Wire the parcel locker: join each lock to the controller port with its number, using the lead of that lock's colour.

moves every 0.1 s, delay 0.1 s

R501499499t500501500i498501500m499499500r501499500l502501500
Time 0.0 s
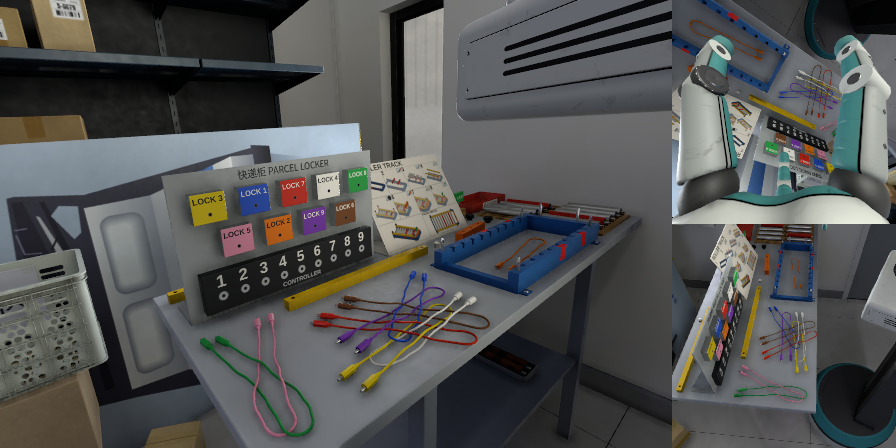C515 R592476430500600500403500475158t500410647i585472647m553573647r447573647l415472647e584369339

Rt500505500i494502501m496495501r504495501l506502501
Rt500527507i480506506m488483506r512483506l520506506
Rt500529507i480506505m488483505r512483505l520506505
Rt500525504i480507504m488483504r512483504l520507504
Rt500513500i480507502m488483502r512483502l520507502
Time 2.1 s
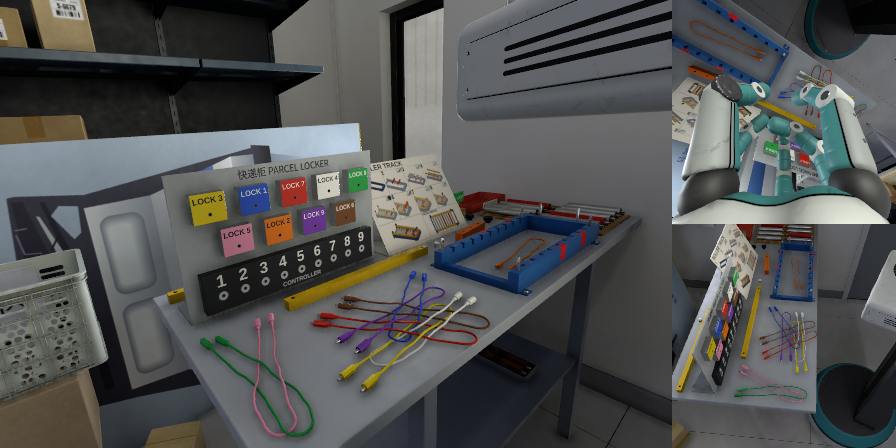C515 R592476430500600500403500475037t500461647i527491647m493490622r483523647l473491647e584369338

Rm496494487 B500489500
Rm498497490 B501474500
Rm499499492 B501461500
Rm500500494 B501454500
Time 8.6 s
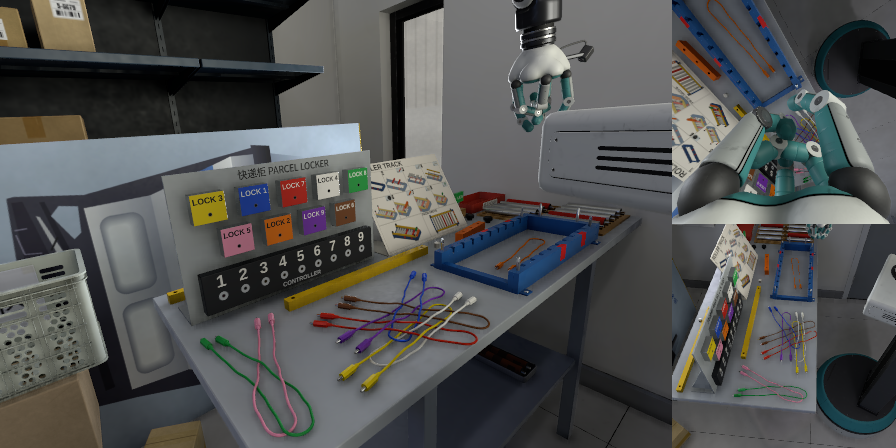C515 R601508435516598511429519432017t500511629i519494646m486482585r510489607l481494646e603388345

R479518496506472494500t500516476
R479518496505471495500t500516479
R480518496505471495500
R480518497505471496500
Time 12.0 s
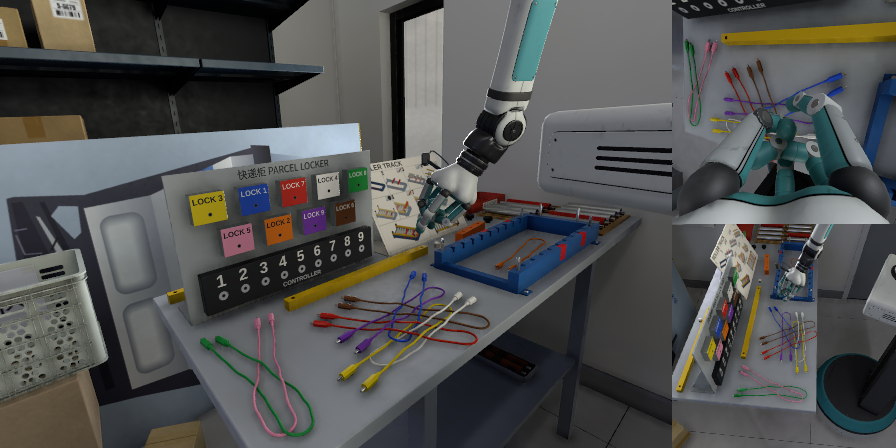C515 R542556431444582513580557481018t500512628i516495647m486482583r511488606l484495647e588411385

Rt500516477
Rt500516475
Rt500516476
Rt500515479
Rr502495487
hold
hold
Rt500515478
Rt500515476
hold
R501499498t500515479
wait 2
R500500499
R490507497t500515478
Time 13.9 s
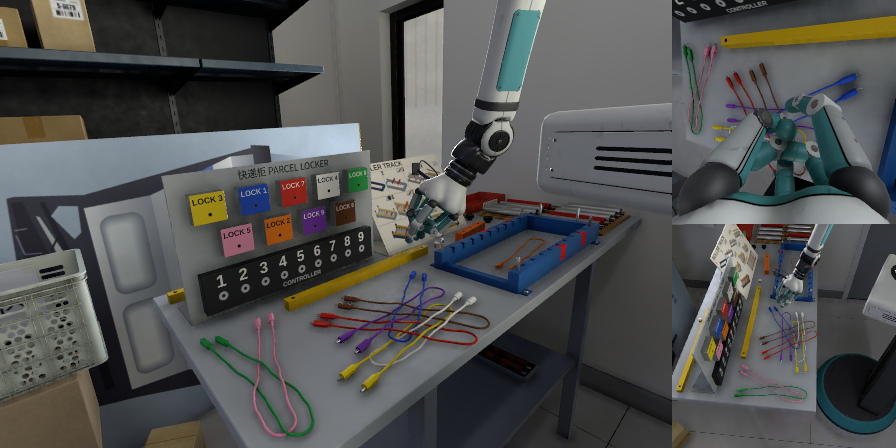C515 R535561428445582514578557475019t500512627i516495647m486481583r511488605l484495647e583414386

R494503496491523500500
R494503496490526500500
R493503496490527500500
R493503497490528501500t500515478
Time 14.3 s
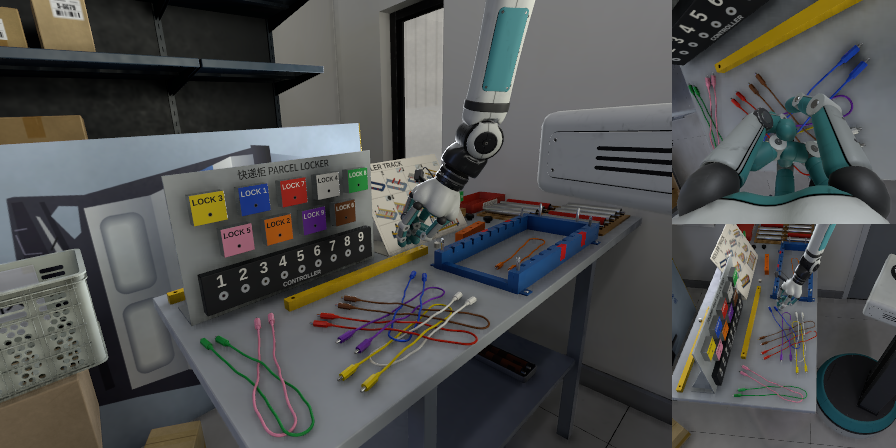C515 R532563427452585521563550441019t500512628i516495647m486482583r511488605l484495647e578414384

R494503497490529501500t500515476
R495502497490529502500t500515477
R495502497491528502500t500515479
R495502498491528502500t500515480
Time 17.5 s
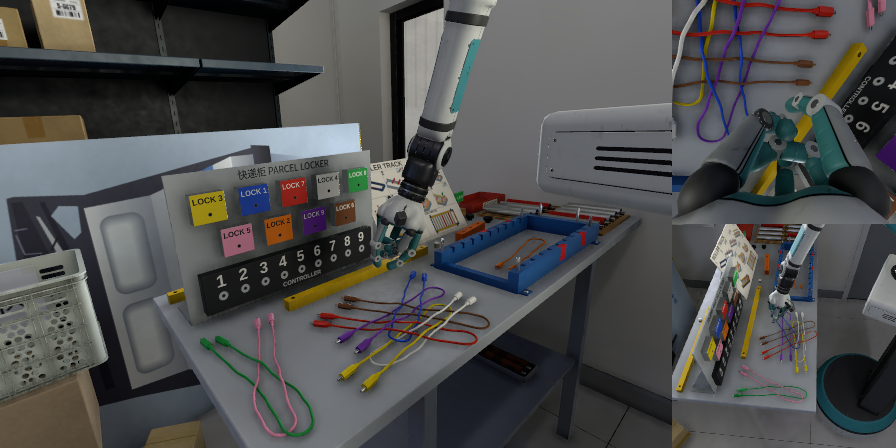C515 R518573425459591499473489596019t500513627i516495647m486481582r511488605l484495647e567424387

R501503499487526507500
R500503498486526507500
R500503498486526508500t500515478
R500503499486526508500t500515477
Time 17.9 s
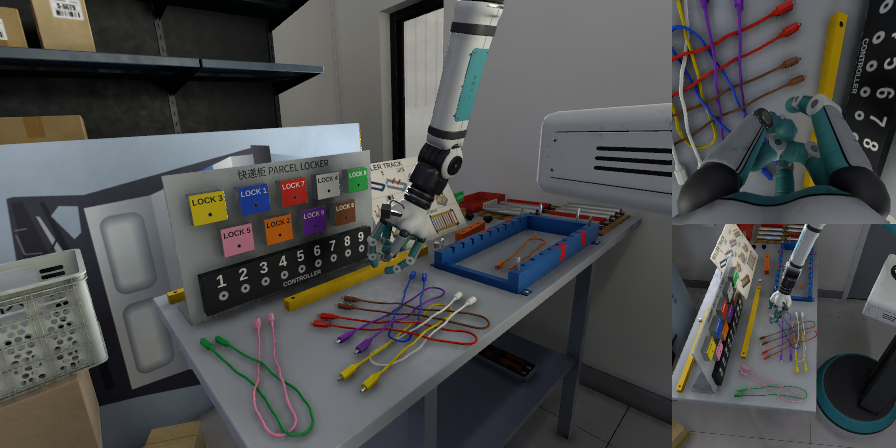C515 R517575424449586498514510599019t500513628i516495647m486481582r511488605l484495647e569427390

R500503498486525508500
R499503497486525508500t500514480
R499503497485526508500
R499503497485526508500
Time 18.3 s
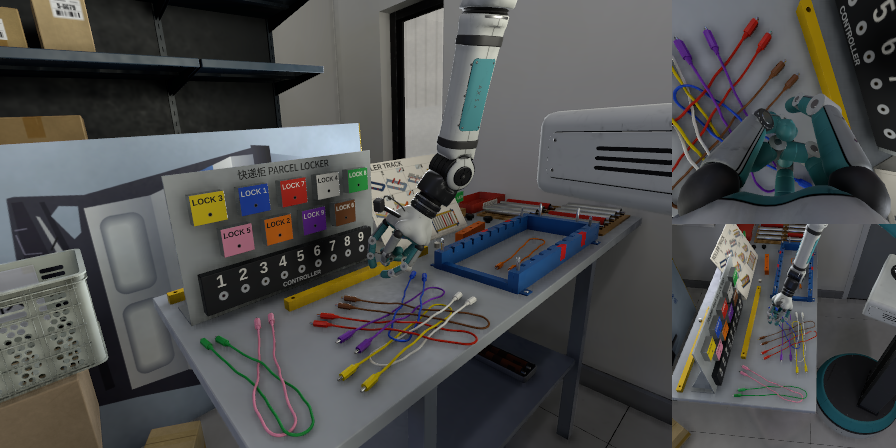C515 R516576424440580501548534581019t500513628i516495647m486481582r511488605l484495647e570430393

R499503498486526508500
R499504497486525508500t500515478
R498505496486525508500t500515477
R497504497486526508500
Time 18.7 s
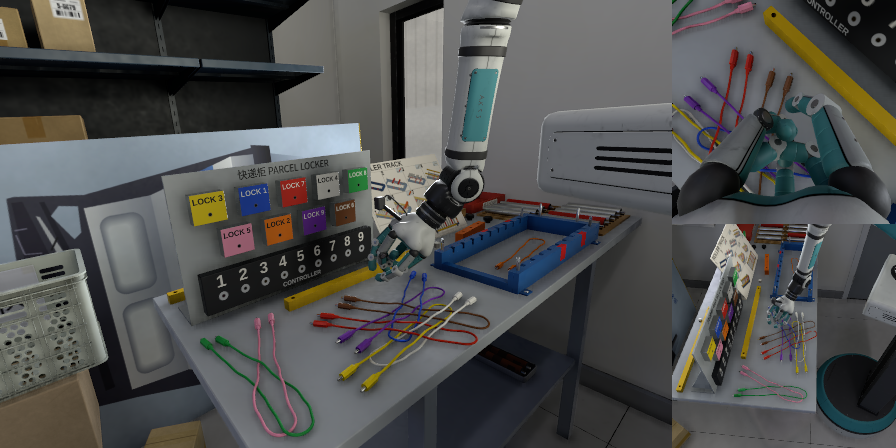C515 R515578423433574509568556547019t500513628i516495647m486481582r511488605l484495647e570433395

R497504497486526508500t500514480
R497505496486526509500
R496505496487525509500
R496506496488524508500
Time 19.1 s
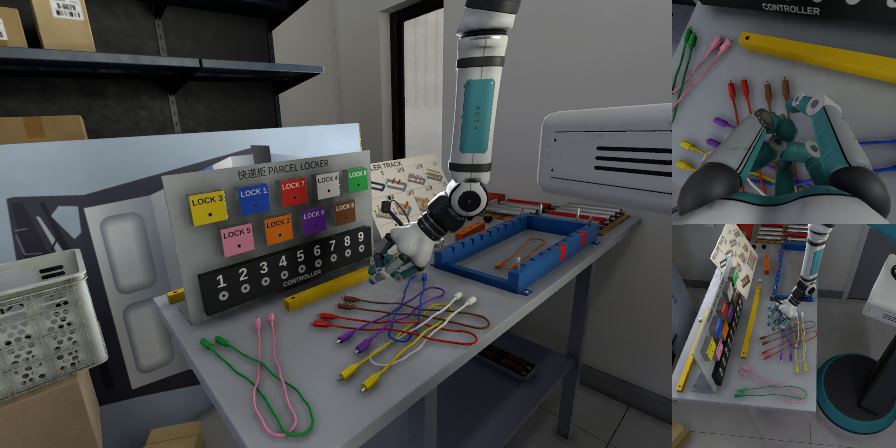C515 R513581422431569520571570503020t500513628i516495647m486481582r511488605l484495647e566436395

R495507497490522508500t500514478
R495508498493516506500t500515477
R496509498496509503500
R498506499499504502500t500514480
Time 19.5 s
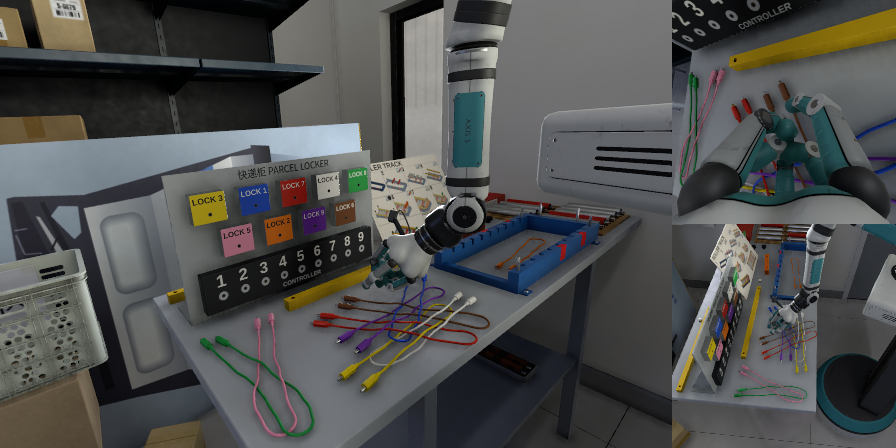C515 R511584422432566531561575474020t500513627i516495647m486481582r511487604l484495647e560441394

hold
R501499499500500500500
hold
R499499500t500515478
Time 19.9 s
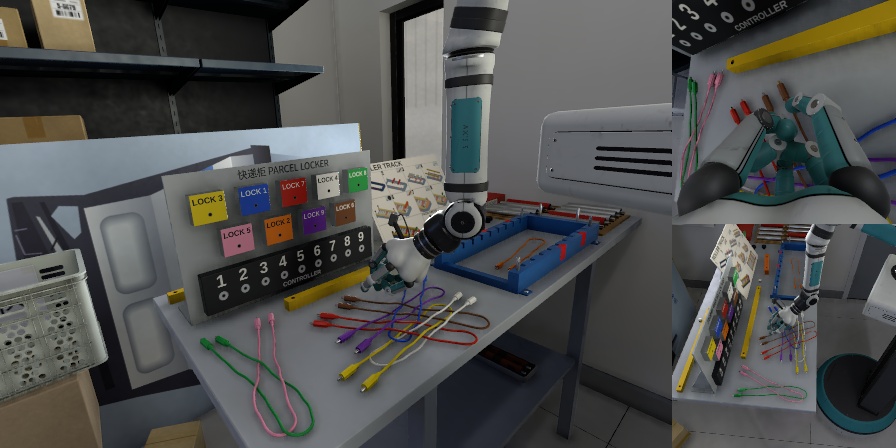C515 R510586421432566532559575472020t500513628i516495647m486481582r511487604l484495647e559443394

R491504505t500515477
R483511510t500515476
R480516512
R482517511t500514480
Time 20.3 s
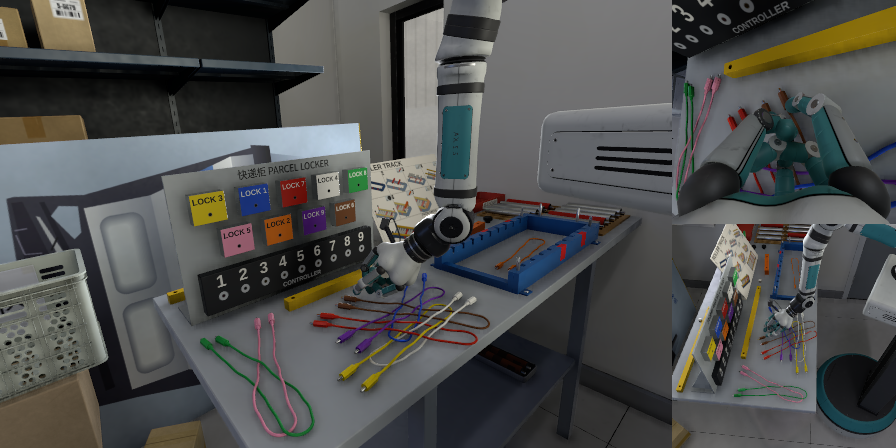C515 R505589424432566531560575472020t500513627i516495647m486481582r511487604l484495647e557446393

R489515506
R496512502
R499506501t500514479
R500504500t500515478
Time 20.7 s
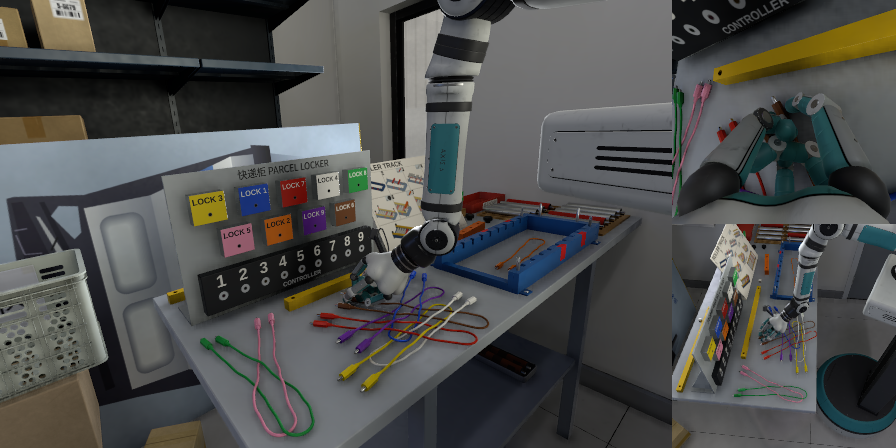C515 R500595427431566532559575472020t500513627i516495647m486481581r511487604l484495647e554453394

Rt500515477
hold
Rt500515480
hold
hold
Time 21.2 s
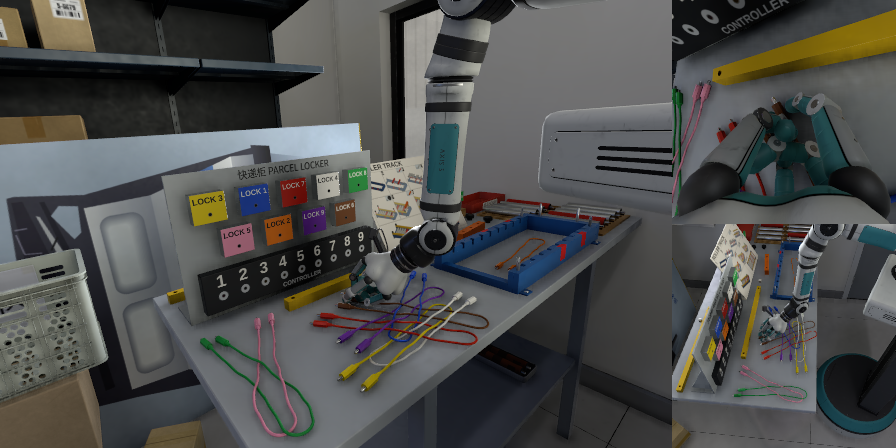C515 R500595427432566532560575472020t500513626i516495647m486481580r511487603l484495647e554453393

Rt500515479
Rt500515478
Rt500515477
Ri496501500l504501500
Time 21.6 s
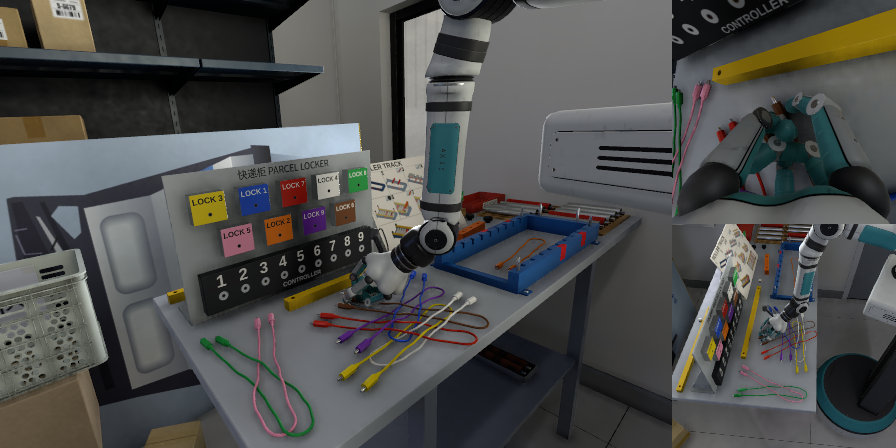C515 R500595427432566532560575472020t500513626i516495647m486481580r511487603l484495647e554453393

Rt500515480i487504494l513504494
Ri486504493l514504493
Ri485505491l515505491
Rt500515479i484505489l517505489
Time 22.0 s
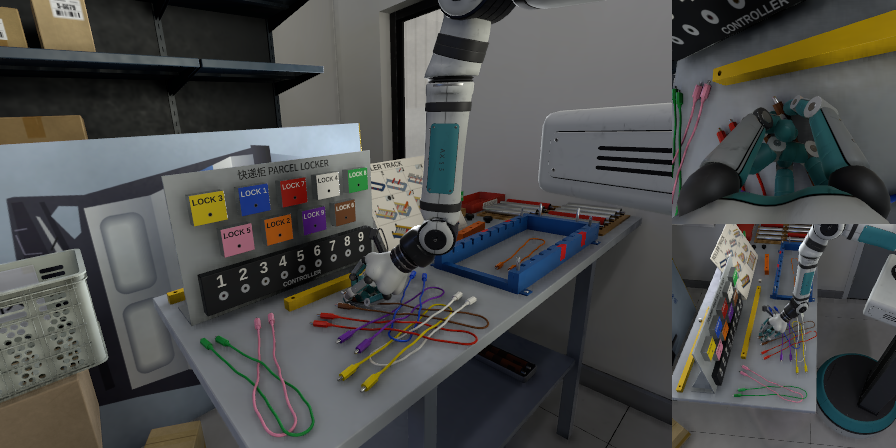C515 R500595427432566532560575472020t500513625i512496646m486481580r511486603l488496646e554453393

hold
Rt500515477
Rt500515478i484504490
Rt500514480
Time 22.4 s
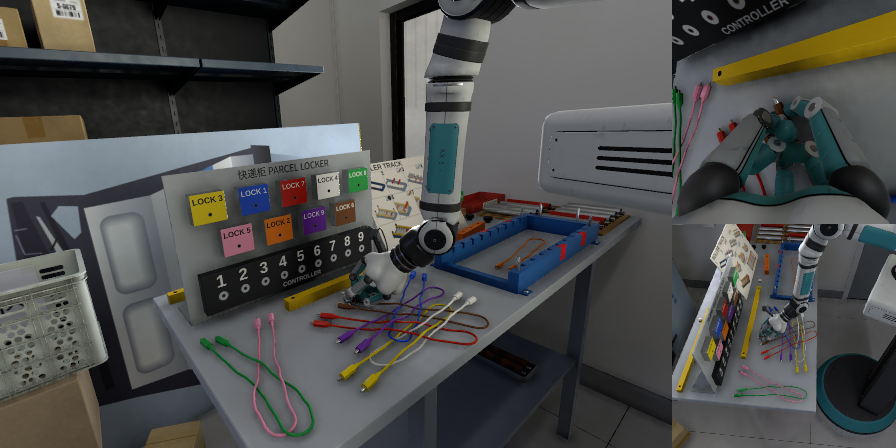C515 R500595427432566532560575472021t500513625i511498645m486481580r511486602l488497646e554453393

Rl516504490
hold
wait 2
R501502499
R499493500
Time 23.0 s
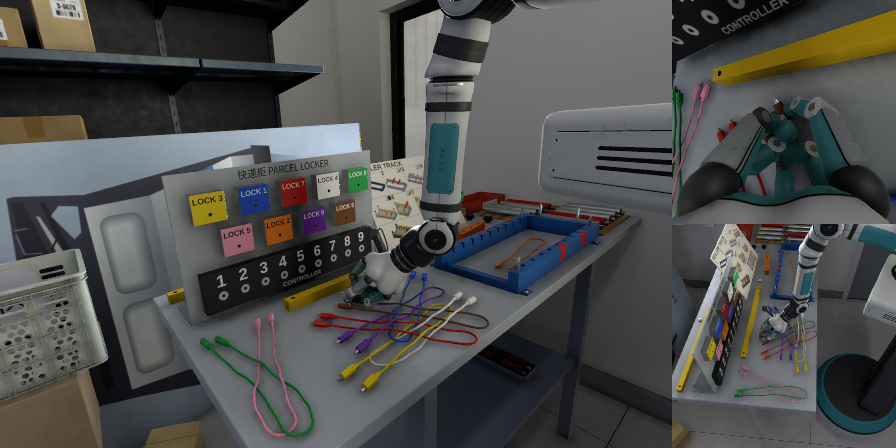C515 R500595427432566532560575472020t500513625i512497646m486481580r511486602l488497646e554453393

R499481502
R500469506499501501500
R503463509497503501500
R509464513495506500500
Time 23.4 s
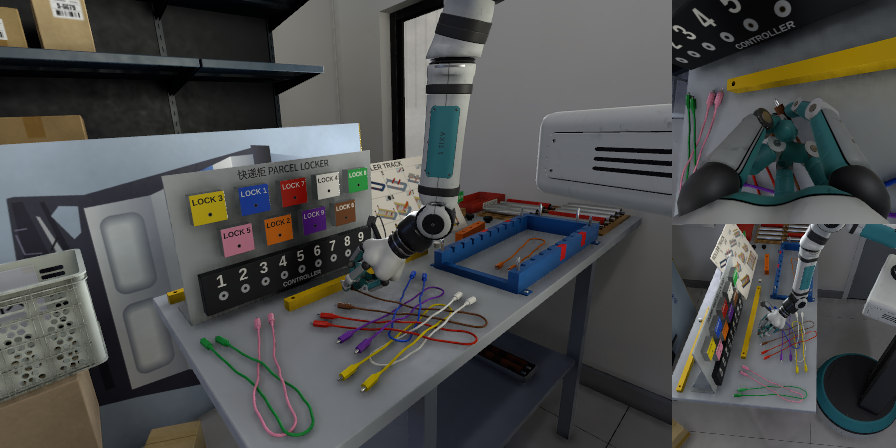C515 R499586429432566531559575470020t500513626i512499645m486481580r511487603l488499645e555446392

R514467517492509499500
R517469520491511499500
R518470521491512498500
R519470520491513498500
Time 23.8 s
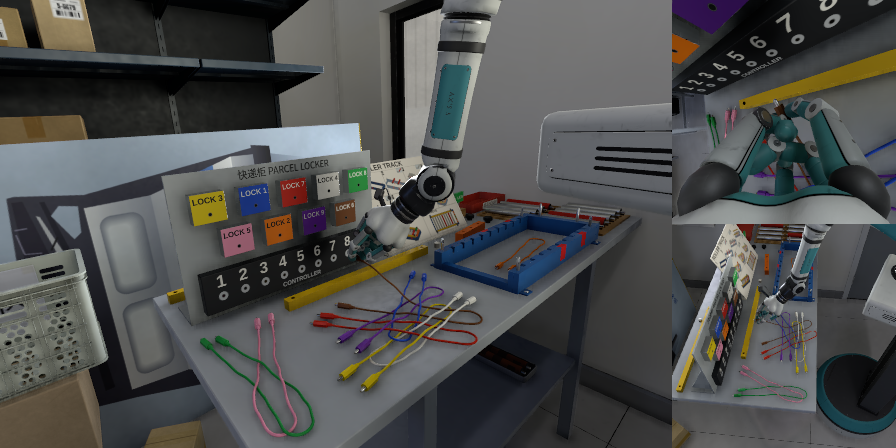C515 R505572437438571533555569453020t500513626i512500645m486481580r511487603l488499645e562432390

R518470520492514498500
R517472520494513498500
R514474521496511498500
R504483526498509499500
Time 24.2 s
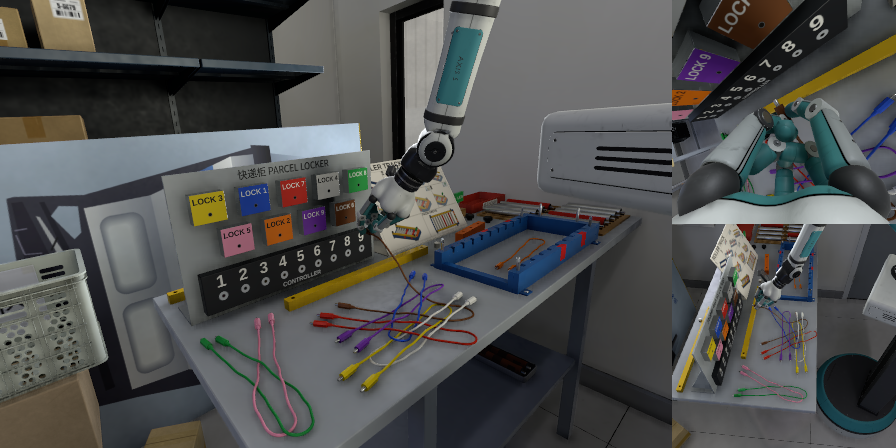C515 R512559447447577536546562436020t500513626i512500645m486481580r511487603l488499645e569421386

R493493529499507500500
R488500525500504500500
R488502519
R494501510
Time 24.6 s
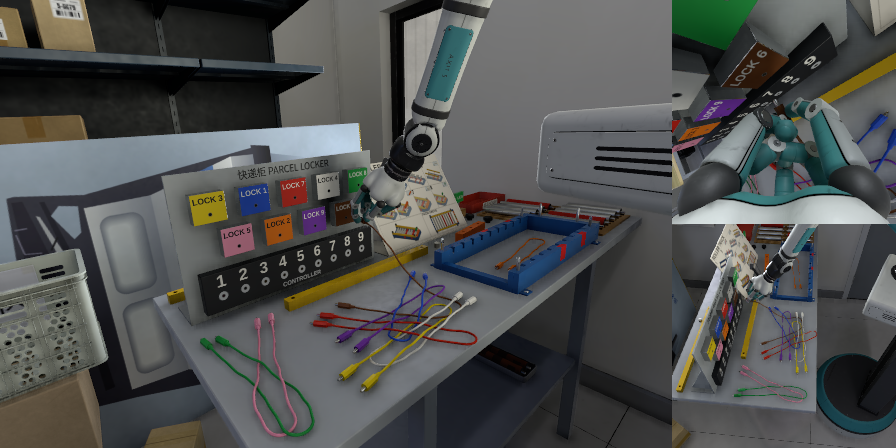C515 R509557459451578539540560431020t500513626i512500645m486481580r511487603l488499645e569422386

hold
hold
hold
R497500503499500499500
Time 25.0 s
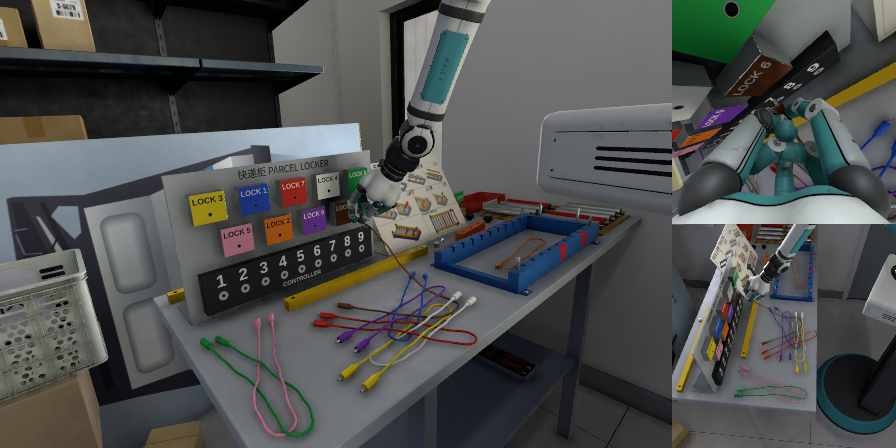C515 R508557460451578540540561432021t500514626i512500645m486481580r511487603l488499645e568424387

R494502507498501499500
R493502509498501499500
R494501508498500499500
R496500507
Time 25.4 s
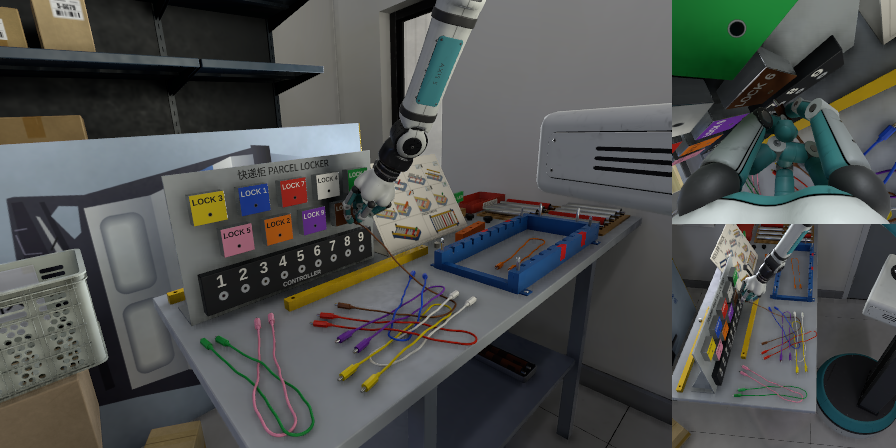C515 R505558464452579538541558430020t500513626i512500645m486481580r511486603l488500645e567426388

R498499504
R498498503
R498498503
hold
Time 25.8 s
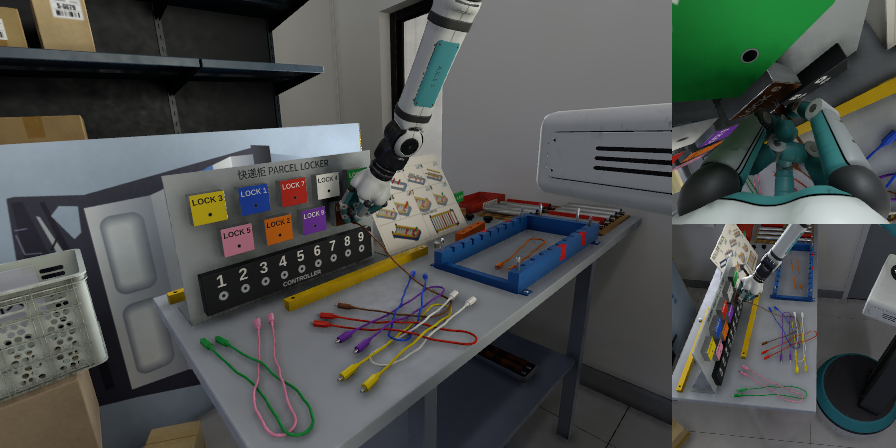C515 R503559466453580537541557429021t500514626i512501645m486481580r511486603l488501645e566428389

hold
hold
R501498502
R502497504
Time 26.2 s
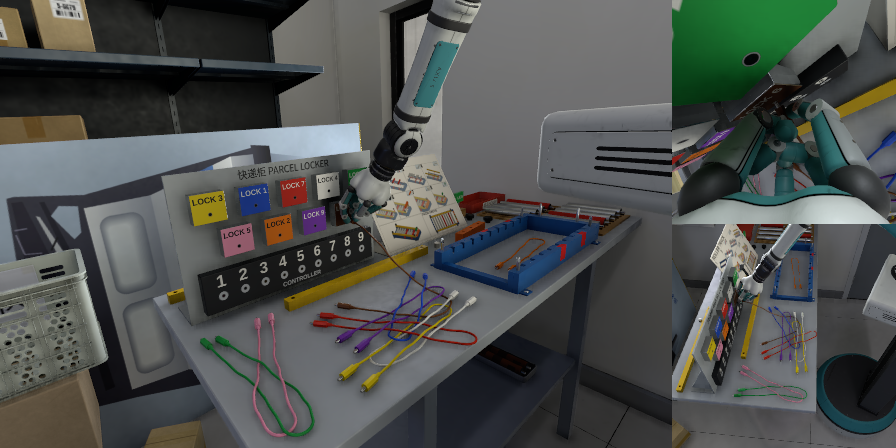C515 R503559466453580537541557429021t500513626i512501645m486481580r511486602l488501645e566428389

R502496503
R500496502
R497497500
R496497499501500500500
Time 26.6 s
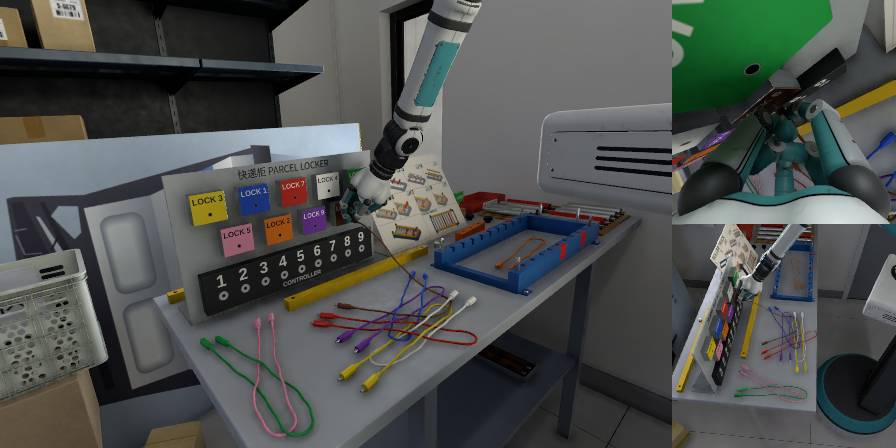C515 R503558467453580537542557429021t500514626i511502645m486481580r511486602l488503645e566428389

R497498499
R498498501
R500496503
R501494504
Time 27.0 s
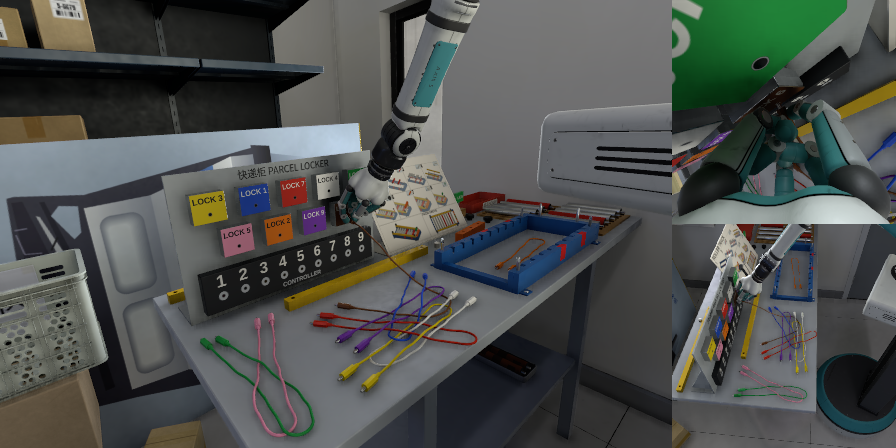C515 R502558466453580537542557429021t500514625i512503645m486481580r511486602l488503644e566428389

R501496503
R500499502
R500499502
hold
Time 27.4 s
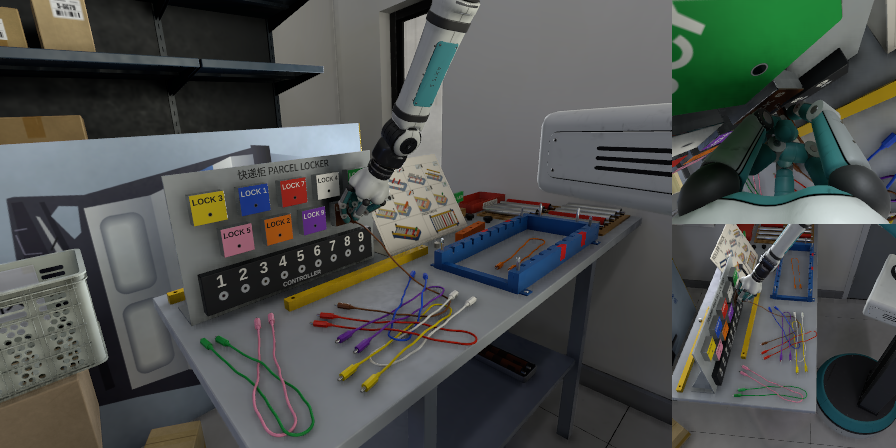C515 R503558467453580537542557430021t500514626i512503644m486481580r511486602l488504644e566428389

R500496502
R500495502
hold
hold
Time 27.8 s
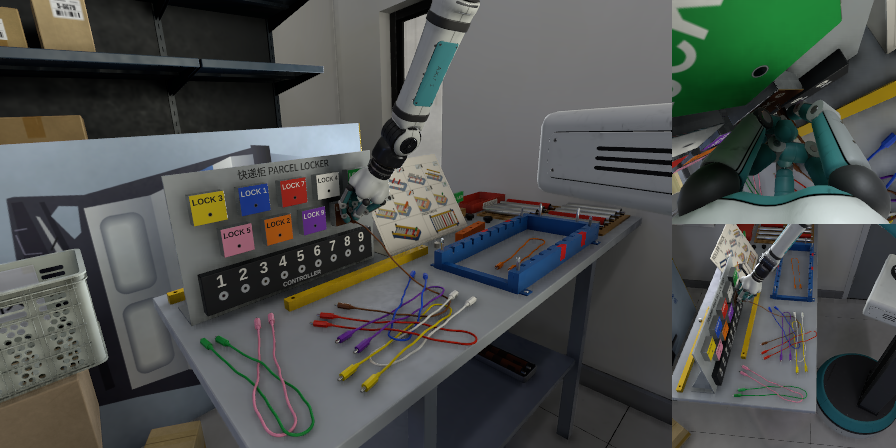C515 R503558467453580537542557429021t500514625i512503644m486481579r511486602l488504644e566428389

hold
hold
hold
R499495502
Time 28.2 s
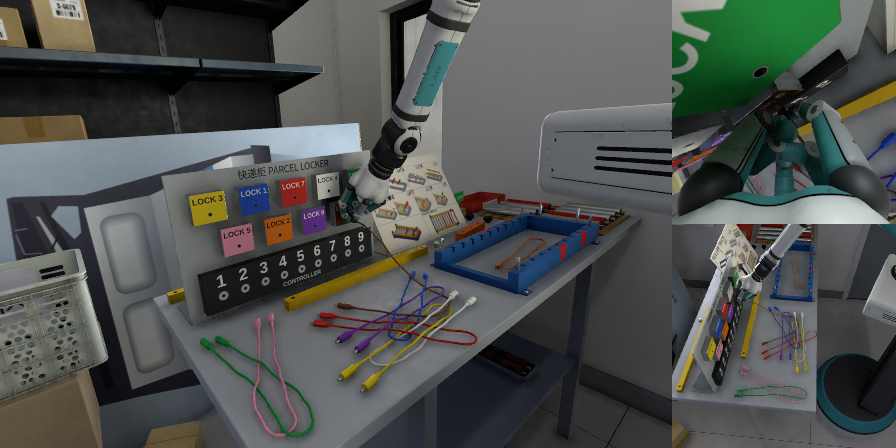C515 R503558467453580537542557429021t500514625i512503645m486481579r511486602l488504644e566428389

R498493503
hold
hold
R499500501
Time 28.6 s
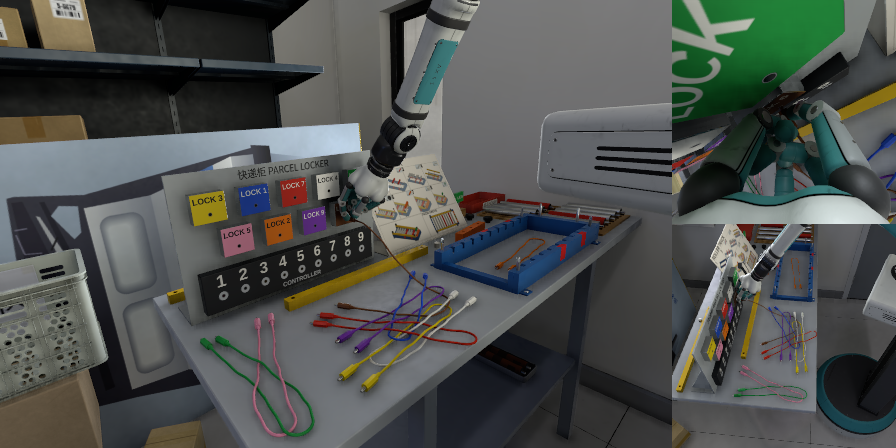C515 R502557467453580537542557430021t500514626i511503644m486481579r511486602l489504644e566428389

R500502501
R500501501
hold
R500498501
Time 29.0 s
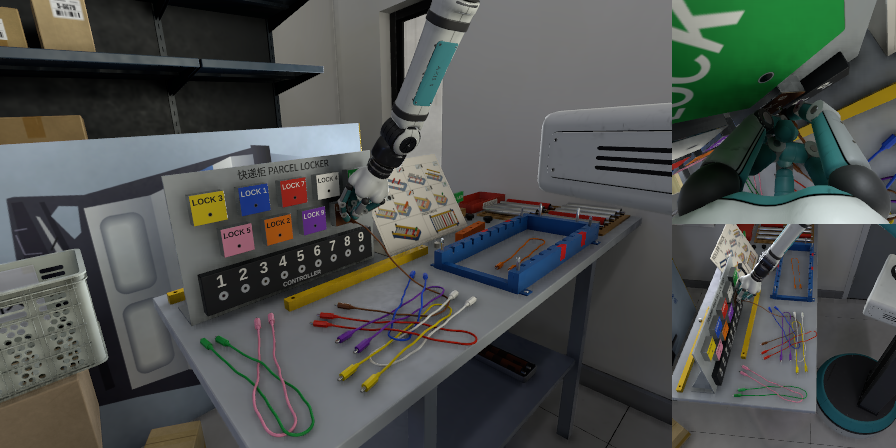C515 R502558467453580537542557430021t500514626i511503644m486481579r511486602l489504644e566428389

R500497501
hold
hold
R498497501
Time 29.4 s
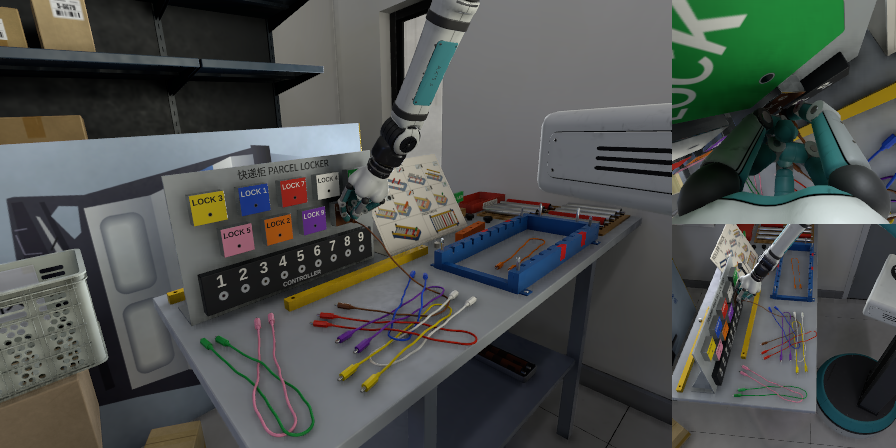C515 R502557468453580537542557429021t500514626i511503644m486481579r511486602l489504644e566428389

R497496502
hold
hold
R499500501
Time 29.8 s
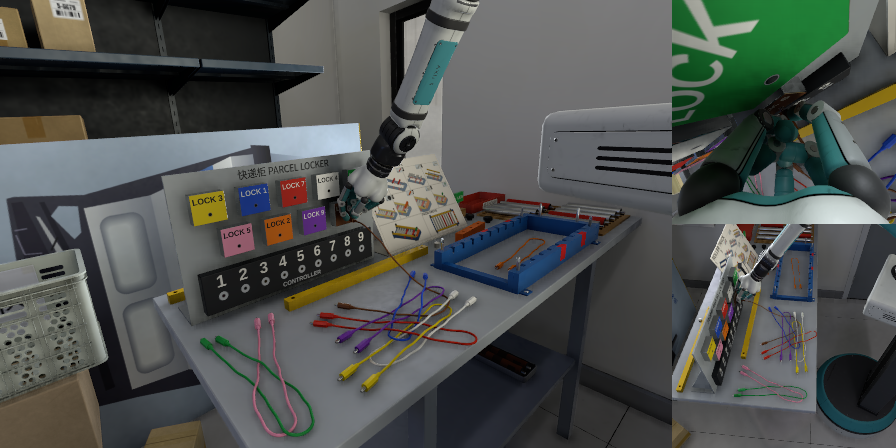C515 R502557468453580537542557429021t500514626i511505644m486481579r511486602l489505643e566428389

R499503501
hold
hold
R499498501
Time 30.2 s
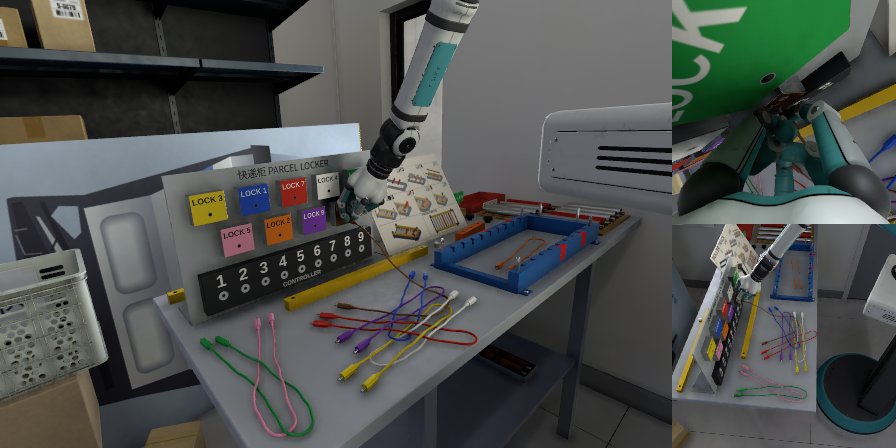C515 R502558468453580537542557429021t500514626i511504644m486481579r511486602l489505643e566429390

R499497501
hold
hold
Ri508497500l492497500
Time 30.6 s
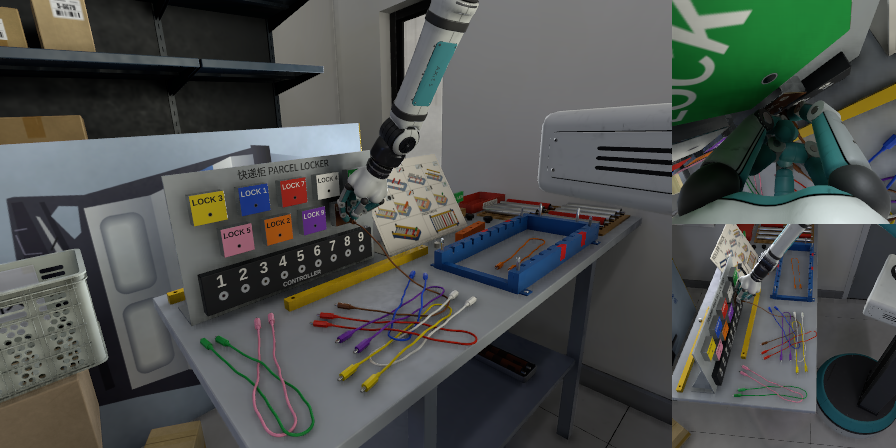C515 R502558468453580537542557429021t500514626i511505644m486481579r511486602l489505643e566428389

hold
Rt500514478i508497500l492498500
Rt500517472i508498500l492498500
Rt500518472i503499500l497499500
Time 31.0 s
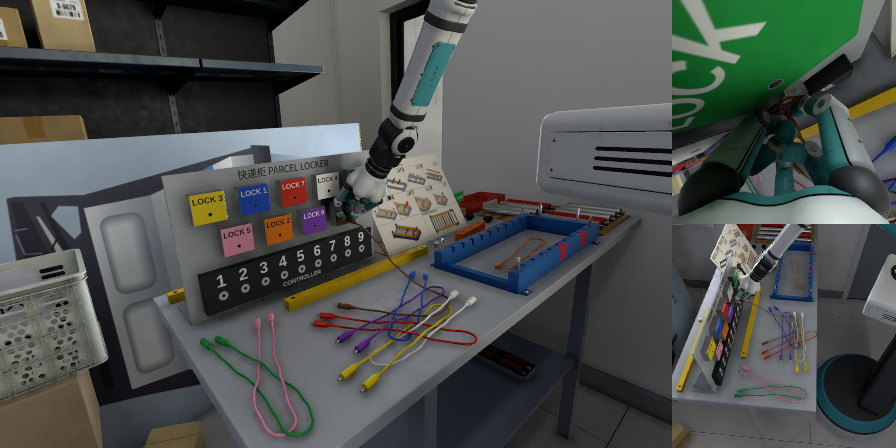C515 R501557468453580538542558430021t500514626i519502644m486481579r511486602l482502643e565429389

Ri499498501l501498501
R501499499i496497502l504496502
Ri495496502l505496502
Ri496496502l503496503
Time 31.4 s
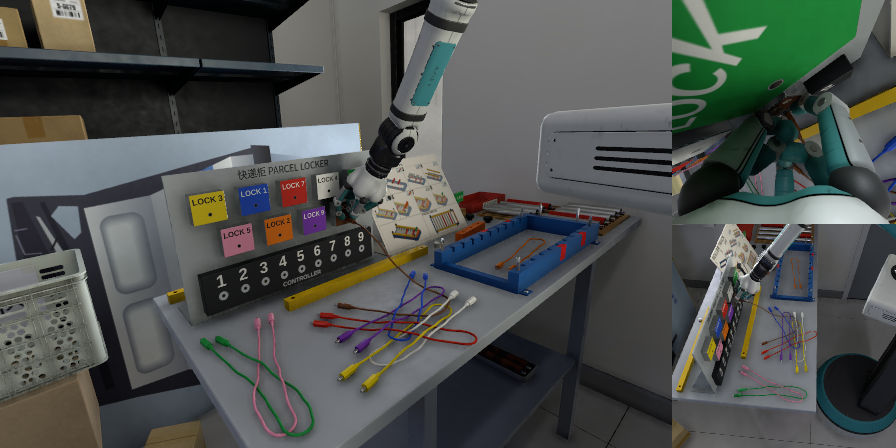C515 R501557468453580538542558430022t500515626i519499645m486481579r511486602l482499644e566428389

Ri494493501l504494502
Ri493491501l505492502
Ri493489501l503490502
R501499500i496488501l501489502
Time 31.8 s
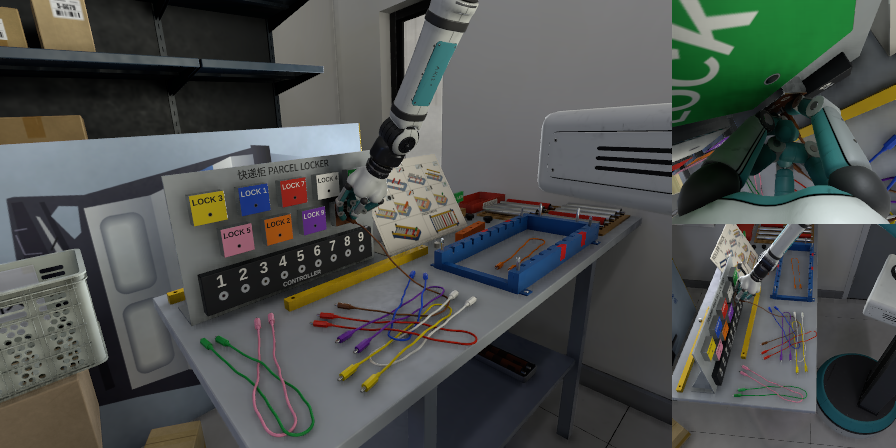C515 R502557468453580537542557430022t500515625i513497646m486481579r511486602l487497646e566428389

R503500497i500489501l498489501
R506501493501500501500i503490500l496490500
R508501490502500502500
R510502487i506511498l497510498
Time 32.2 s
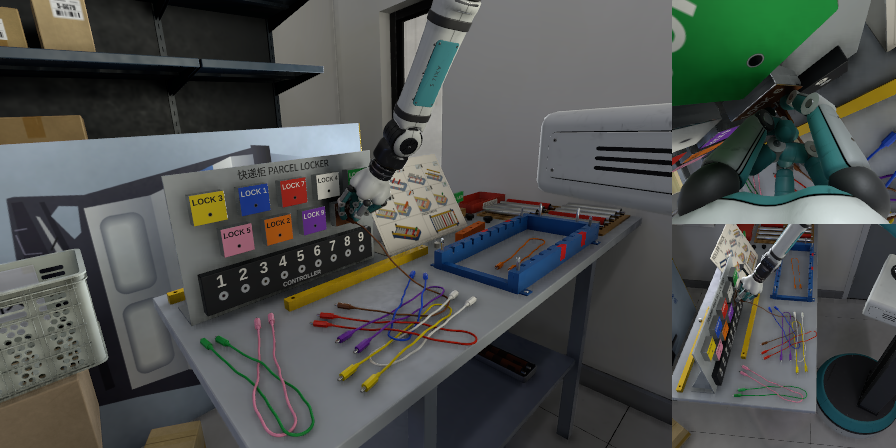C515 R503558466453579538541558430022t500515626i513487647m486481579r511486602l485487647e566428389

R511503486502500501500i503511499l500510499
R510503488i501507500l501507500
R506501493i499500500
Ri498499500
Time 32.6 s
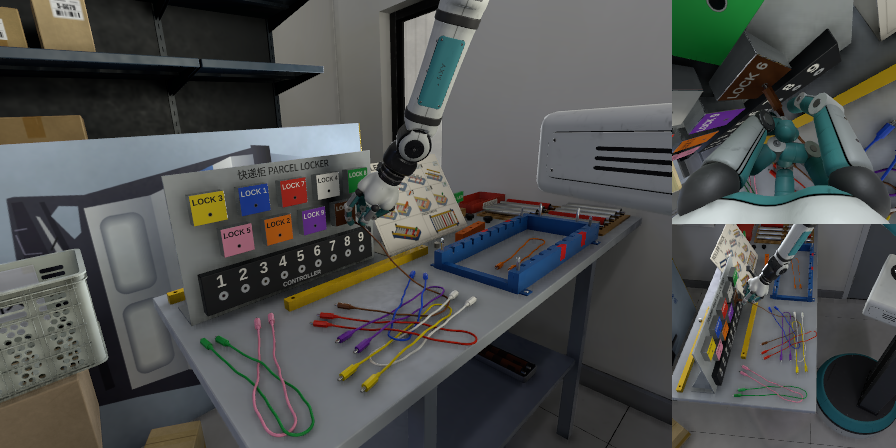C515 R507560461452578540540560431022t500515626i517496646m486481579r511486602l484495647e567426388

R501499499
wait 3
R502498498
hold
hold
